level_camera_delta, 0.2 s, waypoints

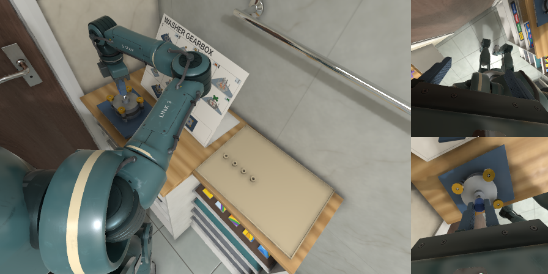R -248 551 570, -1 100 0, 57 0 -82, 20. L -593 226 286, 0 100 0, 100 0 2, 110. Base. Camera 679, 6 82 57, 100 -8 0

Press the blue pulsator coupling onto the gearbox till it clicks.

R500500501500500499490 B500500500
